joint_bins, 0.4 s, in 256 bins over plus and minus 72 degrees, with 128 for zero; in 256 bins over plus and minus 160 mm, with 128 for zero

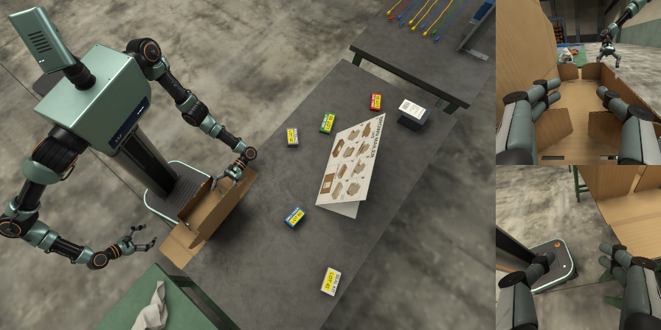R joints -42 51 91 120 -53 -24, 242 -328 819, 25 76 -60, 94 -35 -5, 66, tips 0 -44 146, 12 39 147, -12 39 147. L joints 24 -2 39 81 -95 -34, 459 -14 888, -16 -98 -7, -98 17 -11, 53, tips 0 36 146, 12 -34 146, -12 -35 146. Torso joints 805. Base. Camera 826 -272 2093, -23 33 -91, 89 46 -6

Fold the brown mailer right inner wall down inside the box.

160 106 80 114 88 76 120 128 130 128 128 130 128 128 131 128 128 128 128 128 128 128 105 128 128 128 128 128 128 128 129 128 128 128 128 128
